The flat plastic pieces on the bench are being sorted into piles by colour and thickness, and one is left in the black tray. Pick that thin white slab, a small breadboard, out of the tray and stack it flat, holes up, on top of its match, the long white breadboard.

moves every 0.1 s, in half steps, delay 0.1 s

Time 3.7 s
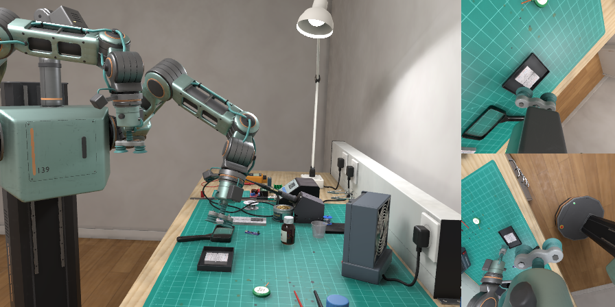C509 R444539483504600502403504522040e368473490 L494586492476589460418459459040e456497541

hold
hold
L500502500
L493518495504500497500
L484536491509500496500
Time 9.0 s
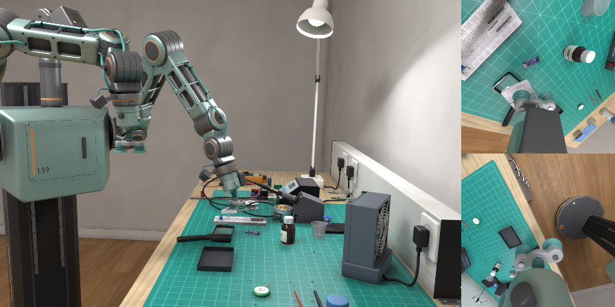C509 R444539483504600502403504522040e368473490 L509588538532592480552465422000e453474562

L519512568503470504500e513504502
L517512558502474500500e510506498
L512508543500480498500e509504502
L509506529497486496500e507502507
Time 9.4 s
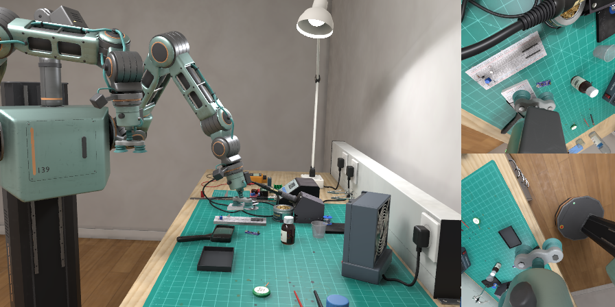C509 R444539483504600502403504522040e368473490 L513591552531594489569470434000e456475563

L505504515499492494500e502500502
Le500498500
L500500500499500494500
hold
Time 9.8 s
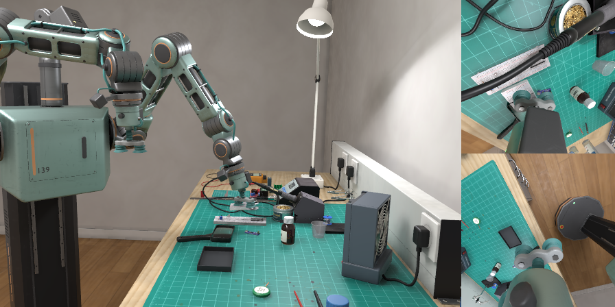C509 R444539483504600502403504522040e368473490 L514592555533594491572469437000e456475563

hold
L501516504502500500500
L504534511505502503500
L508542521507502507500
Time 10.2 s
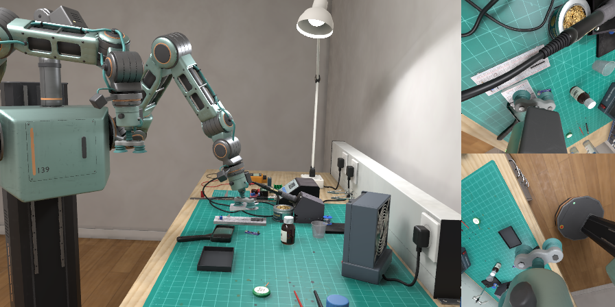C509 R444539483504600502403504522040e368473490 L514594555531595493572472437000e459477562

L511538528508502509500
L507530527505502507500
L504524522503500504500
L503518516
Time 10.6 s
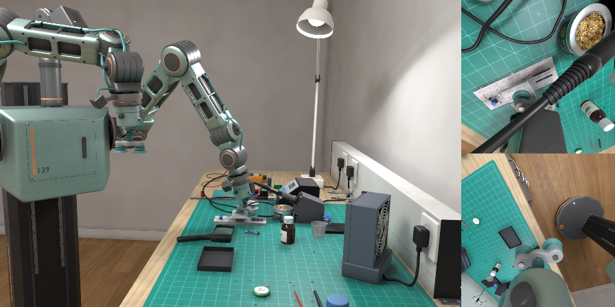C509 R444539483504600502403504522040e368473490 L516601560524597498573480434000e464481562

L504514509
L503510504
L502506502
L500504502
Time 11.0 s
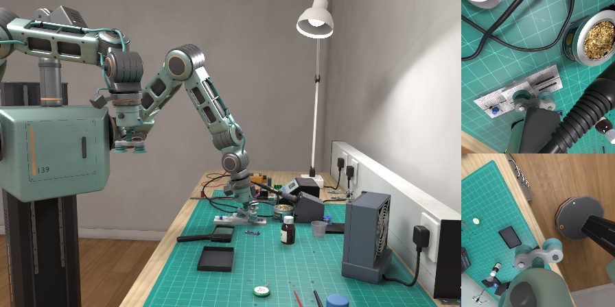C509 R444539483504600502403504522040e368473490 L516604562523597499573482435000e467484563

hold
hold
L500502500500500500530
hold
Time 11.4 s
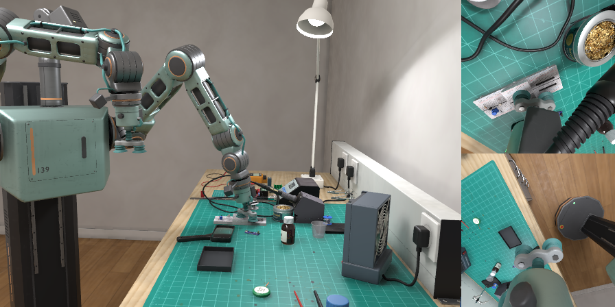C509 R444539483504600502403504522040e368473490 L516604562523597499573482435000e467484563

hold
hold
hold
hold
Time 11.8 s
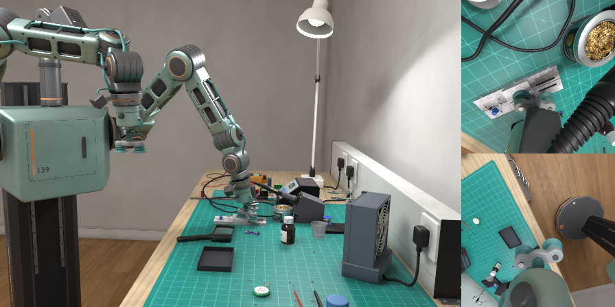C509 R444539483504600502403504522040e368473490 L516604562523597499574482435040e467484563

hold
hold
L500500500
L498494500
L496484499
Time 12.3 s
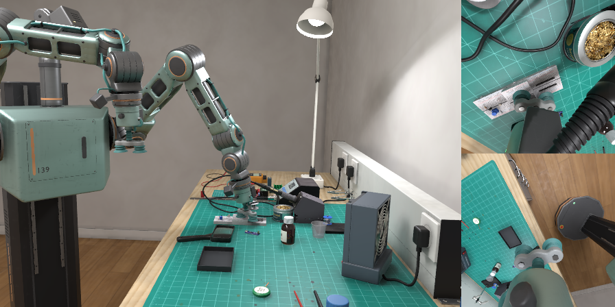C509 R444539483504600502403504522040e368473490 L516604562523597499573482435040e467484563

L493472495498500498500
L488462490495502495500
L483452485490502490500
L482446481483502483500
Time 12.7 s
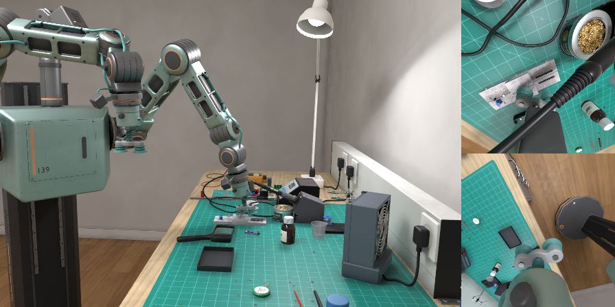C509 R444539483504600502403504522040e368473490 L514597560527596495572477435040e461478565

L480438481480502479500
L480436481480502479500
L483440483480502481500
L485448486485502485500
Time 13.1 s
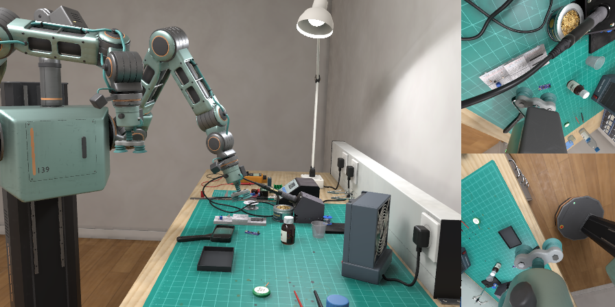C509 R444539483504600502403504522040e368473490 L510585557539590483567459438040e454470569

L490460492490502490500
L493470495
L497484496
hold
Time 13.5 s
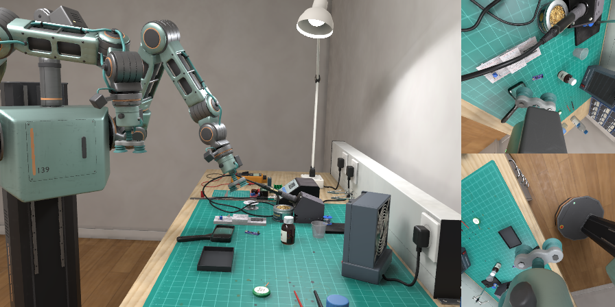C509 R444539483504600502403504522040e368473490 L508577555545586477564451440040e446464574

hold
hold
hold
hold
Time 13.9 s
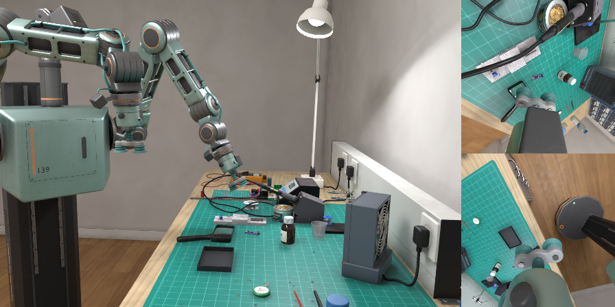C509 R444539483504600502403504522040e368473490 L509577555544587477564451440040e446464574

hold
hold
hold
hold
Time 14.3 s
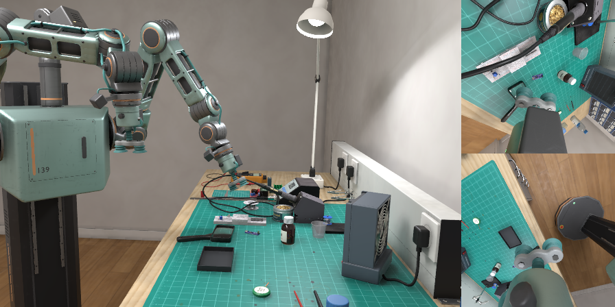C509 R444539483504600502403504522040e368473490 L509577555544587477564451440040e446464574

done
